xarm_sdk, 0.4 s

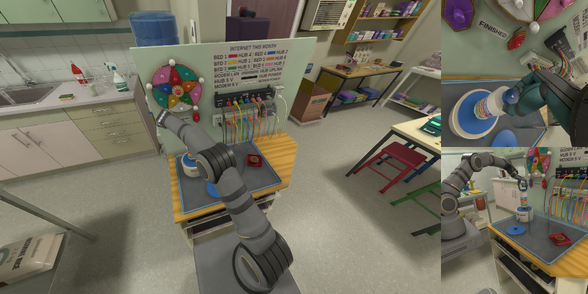R 628 108 259, 1 0 -100, 63 -78 1, 18, tips 11 19 105, 13 62 106, 5 37 60. Base. Head -18 44. Camera 19 134 766, 68 -22 -69, -31 -95 0
arm.set_servo_cartesian([628.3, 107.9, 259.3, 179.3, -0.4, 39.1])
arm.set_gripper_position(193)
arm.move_thumb(11.1, 18.6, 104.6)
arm.move_index(12.7, 62.3, 105.6)
arm.move_middle(5.5, 36.7, 60.0)
base.move(0.0, 0.0, 0.0)
head.move(-18.0, 44.0)

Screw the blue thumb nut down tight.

arm.set_servo_cartesian([630.4, 105.9, 263.5, 177.6, 0.4, 88.5])
arm.set_gripper_position(285)
arm.move_thumb(12.5, 12.0, 104.6)
arm.move_index(12.9, 67.3, 105.5)
arm.move_middle(5.5, 36.7, 60.5)
base.move(0.0, 0.2, 0.0)
head.move(-17.9, 44.0)
